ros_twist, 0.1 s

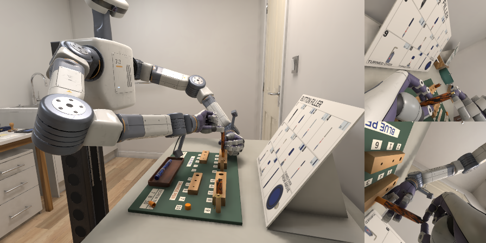R 548 -44 947, 94 29 -16, -29 96 5, 0, tips 17 36 107, 19 53 109, 7 44 67, -10 42 59, -21 40 54. L 550 -41 884, -55 -83 5, -82 55 18, 10, tips 15 -33 125, 24 -57 126, 7 -60 126, -10 -43 55, -22 -42 51. Base. Camera 570 -825 1121, -22 96 -18, 97 22 -3

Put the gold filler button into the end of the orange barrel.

right_twist: {linear: {x: 0.000, y: 0.000, z: 0.000}, angular: {x: 0.00, y: 0.00, z: 0.00}}
right_gripper: {position: 0.008}
right_thumb: {thumb_x: 0.000, thumb_y: -0.035, thumb_z: 0.005}
right_index: {index_x: -0.010, index_y: 0.061, index_z: -0.006}
right_middle: {middle_x: 0.000, middle_y: 0.000, middle_z: 0.016}
right_ring: {ring_x: 0.002, ring_y: -0.012, ring_z: 0.018}
right_little: {little_x: -0.002, little_y: -0.005, little_z: 0.014}
left_twist: {linear: {x: 0.000, y: 0.000, z: 0.000}, angular: {x: 0.00, y: 0.00, z: 0.00}}
left_gripper: {position: 0.000}
left_thumb: {thumb_x: 0.000, thumb_y: 0.000, thumb_z: 0.000}
left_index: {index_x: 0.000, index_y: 0.000, index_z: 0.000}
left_middle: {middle_x: 0.000, middle_y: 0.000, middle_z: 0.000}
left_ring: {ring_x: 0.000, ring_y: 0.000, ring_z: 0.000}
left_little: {little_x: 0.000, little_y: 0.000, little_z: 0.000}
cmd_vel: {linear: {x: 0.000, y: 0.000}, angular: {z: 0.00}}
